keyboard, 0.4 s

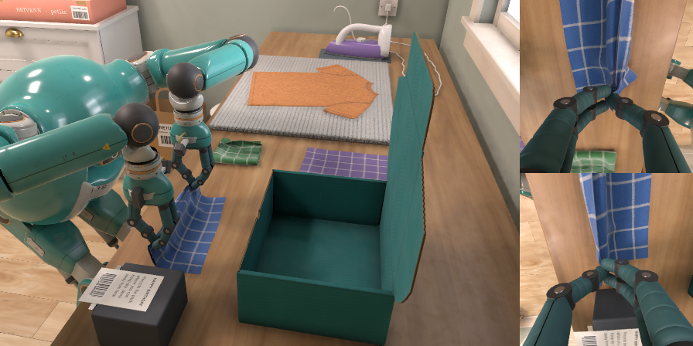R -195 552 662, 2 100 0, 98 -2 -22, 0, tips 0 -7 145, 12 1 146, -12 3 147. L -148 553 867, 1 100 0, -97 1 23, 0, tips 0 9 145, 12 -2 147, -12 -3 146. Base. Camera 1382, 0 53 85, 100 0 0

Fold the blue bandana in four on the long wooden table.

R> a27 f27 w6 k1 l1 L> a27 f26 w6 l2
